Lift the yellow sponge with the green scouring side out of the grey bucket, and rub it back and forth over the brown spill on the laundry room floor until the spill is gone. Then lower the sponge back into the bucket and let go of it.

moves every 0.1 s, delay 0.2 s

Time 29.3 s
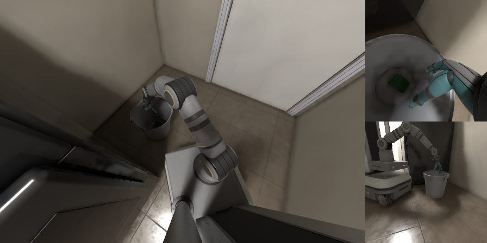C561 R441670369527596491414528542077t512494605i518585605m503584605e496571317

R515445483
R514456485
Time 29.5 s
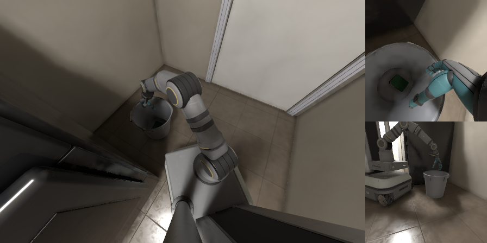C561 R442660368527596491414528542077t512494605i518585605m503584605e500565313

R510472489
hold
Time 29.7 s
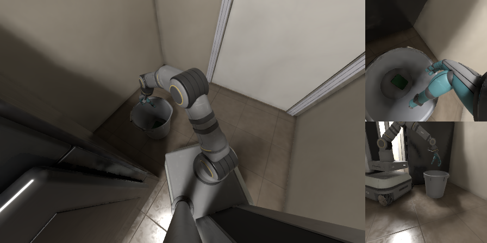C561 R445651365527596491414528542077t512494605i518585605m503584605e503560308

hold
hold
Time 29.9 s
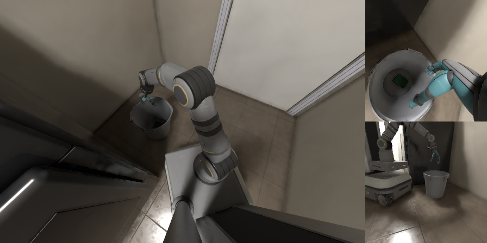C561 R446647363527596491414528542077t512494605i518585605m503584605e504558307

hold
hold
